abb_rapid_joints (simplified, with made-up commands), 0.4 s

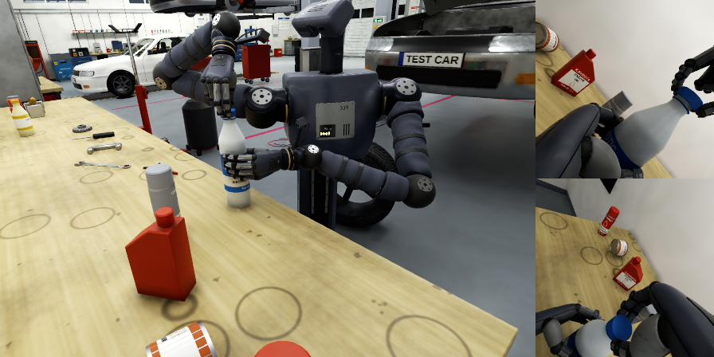R joints 52 115 8 139 118 -94 58, 260 -324 280, 0 0 -100, 97 -26 0, 27, tips 14 24 124, 23 67 125, 6 66 125, -10 43 56, -22 42 51. L joints 51 -4 -86 113 -12 -34 150, 253 -325 158, -42 -90 5, -91 42 -5, 52, tips 16 -14 124, 21 -81 125, 5 -80 125, -12 -79 121, -28 -79 109. Torso joints 581. Camera 1067 -280 456, -91 5 -42, 8 100 -5
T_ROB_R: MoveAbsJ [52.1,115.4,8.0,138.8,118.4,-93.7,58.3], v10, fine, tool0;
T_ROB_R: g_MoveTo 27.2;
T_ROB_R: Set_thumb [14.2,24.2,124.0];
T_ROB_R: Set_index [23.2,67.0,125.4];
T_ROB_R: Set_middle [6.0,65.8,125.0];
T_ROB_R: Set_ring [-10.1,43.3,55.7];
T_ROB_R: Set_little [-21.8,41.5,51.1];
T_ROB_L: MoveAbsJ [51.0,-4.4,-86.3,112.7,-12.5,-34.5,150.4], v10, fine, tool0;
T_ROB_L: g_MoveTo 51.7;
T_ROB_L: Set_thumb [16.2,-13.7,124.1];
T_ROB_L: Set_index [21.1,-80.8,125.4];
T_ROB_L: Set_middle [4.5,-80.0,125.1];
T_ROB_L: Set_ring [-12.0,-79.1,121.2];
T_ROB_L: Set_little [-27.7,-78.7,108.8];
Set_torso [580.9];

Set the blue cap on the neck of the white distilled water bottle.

T_ROB_R: MoveAbsJ [30.3,136.9,19.7,138.7,121.3,-96.4,101.4], v300, fine, tool0;
T_ROB_R: g_MoveTo 12.3;
T_ROB_R: Set_thumb [19.4,64.1,106.6];
T_ROB_R: Set_index [20.3,43.7,117.1];
T_ROB_R: Set_middle [5.6,46.1,115.9];
T_ROB_R: Set_ring [-10.2,43.5,55.3];
T_ROB_R: Set_little [-21.4,41.5,51.1];
T_ROB_L: MoveAbsJ [51.0,-4.6,-86.3,112.3,-12.4,-34.3,150.4], v10, fine, tool0;
T_ROB_L: g_MoveTo 36.9;
T_ROB_L: Set_thumb [16.4,-54.2,111.7];
T_ROB_L: Set_index [20.7,-56.7,120.6];
T_ROB_L: Set_middle [4.9,-68.1,122.3];
T_ROB_L: Set_ring [-12.0,-73.8,120.4];
T_ROB_L: Set_little [-27.7,-76.6,109.0];
